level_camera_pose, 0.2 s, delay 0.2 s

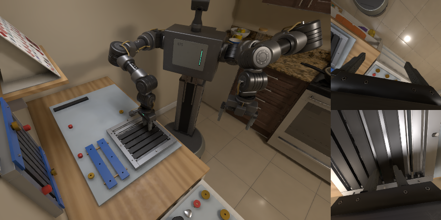R -76 715 662, 0 100 1, -65 -1 76, 41. L 320 502 501, 0 100 0, 91 0 -41, 110. Base. Camera 1621, 3 66 75, 100 -4 0
R481679415500600501435499576041 L580626375500600500591500459110 B500500500

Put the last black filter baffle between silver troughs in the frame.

R471673421500600500435499576041 L580625375
